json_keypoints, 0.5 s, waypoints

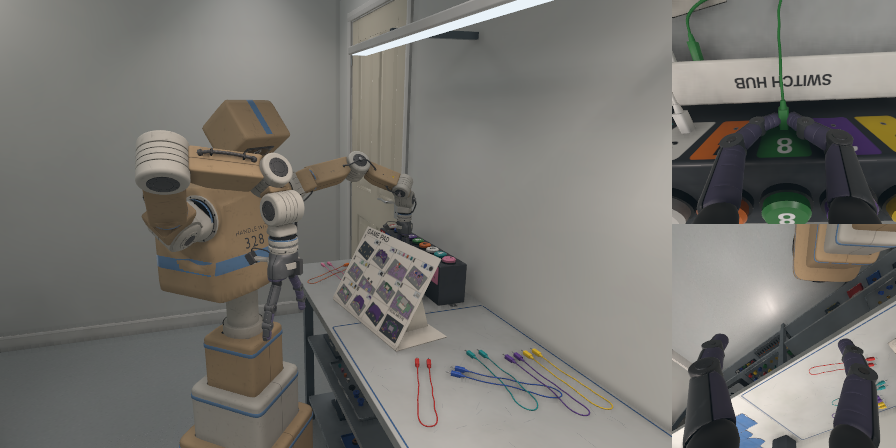R 338 -319 270, 0 0 -100, 0 100 0, 126, tips 0 -74 146, 0 74 147. L 335 657 106, -1 -1 -100, -64 77 0, 4, tips 0 10 144, 0 -11 145. Base. Camera 777 -1081 699, -38 89 -25, 92 39 0
{"right": {"points": [338.0, -319.1, 390.0, 337.7, -392.1, 269.9, 337.8, -246.0, 270.0], "thumb": [0.0, -74.4, 146.1], "index": [0.0, 73.7, 146.7]}, "left": {"points": [335.3, 657.6, 226.0, 326.9, 666.2, 106.0, 342.5, 647.4, 106.1], "thumb": [0.0, 10.4, 144.5], "index": [0.0, -10.6, 145.3]}, "base": [0.0, 0.0, 0.000]}

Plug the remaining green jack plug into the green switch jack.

{"right": {"points": [338.4, -318.3, 390.2, 338.0, -391.4, 270.2, 338.1, -245.3, 270.1]}, "left": {"points": [311.0, 655.7, 263.0, 300.3, 668.2, 143.0, 321.6, 642.9, 143.0], "thumb": [0.0, 15.4, 144.7], "index": [0.0, -15.4, 145.8]}, "base": [-0.2, 0.1, 0.000]}
